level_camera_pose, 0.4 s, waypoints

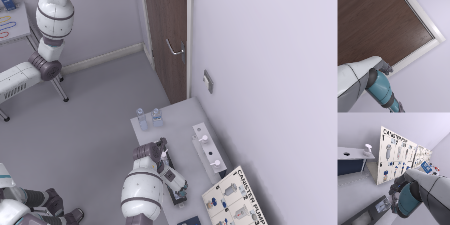R -35 1321 410, 0 100 -1, 77 0 -63, 19, tips 12 37 151, 37 76 154, 9 77 154. L -186 688 975, 86 0 -52, -52 2 -86, 119, tips 21 14 152, 30 -130 154, 6 -130 154. Camera 1458, -4 86 51, 100 5 0
R491830353500600499577500437019t500500500i500500500m500500500 L453672494586500448448502414119t500500500i500500500m500500500

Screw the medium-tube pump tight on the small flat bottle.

R492822353499600500578500437048t508486502i497517500m500516500 L454672494586500448448502414119
